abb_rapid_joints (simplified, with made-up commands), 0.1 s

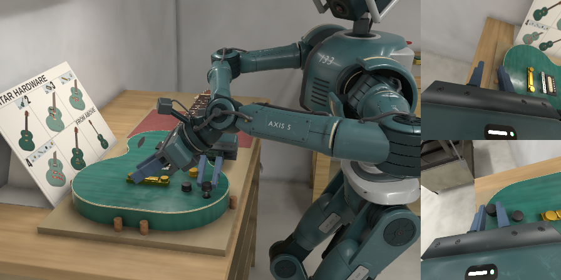R joints 84 1 -96 90 -114 30 22, 413 249 108, 16 80 -57, 98 -20 0, 23. L joints 123 82 -120 113 70 -42 -147, 541 377 198, 79 -12 -61, -15 -99 0, 31. Torso joints 382. Base. Camera 410 1197 616, 0 -92 -39, -100 0 1
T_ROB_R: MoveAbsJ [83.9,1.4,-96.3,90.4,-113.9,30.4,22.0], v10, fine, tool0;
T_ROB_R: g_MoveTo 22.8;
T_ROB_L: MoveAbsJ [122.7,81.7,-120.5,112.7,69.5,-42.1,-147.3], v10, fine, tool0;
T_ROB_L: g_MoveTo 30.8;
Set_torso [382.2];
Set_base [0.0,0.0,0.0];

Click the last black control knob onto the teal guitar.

T_ROB_R: MoveAbsJ [82.6,1.6,-96.5,90.4,-115.9,29.4,22.5], v60, fine, tool0;
T_ROB_R: g_MoveTo 0.0;
Set_base [0.0,0.1,0.0];
